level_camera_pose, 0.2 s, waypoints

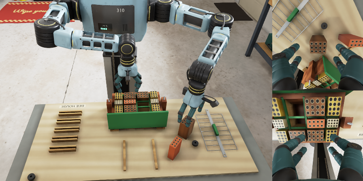R -34 672 762, 0 100 0, -100 0 -5, 58, tips 19 -37 131, 19 37 131, -19 37 131, -19 -37 131. L 223 690 614, 0 100 0, -62 0 -78, 87, tips 19 52 131, 19 -51 131, -19 -51 131, -19 51 131. Base. Camera 1681, 0 67 74, 100 0 0
R491668441500600500400500495058t500500500i500500500m500500500r500500500 L556673403500600500438500422087t500500500i500500500m500500500r500500500 B500500500

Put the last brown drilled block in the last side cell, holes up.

R477661442500600500400500504060t500499500i500501500m500501500r500499500 L556678403500600499437499422087
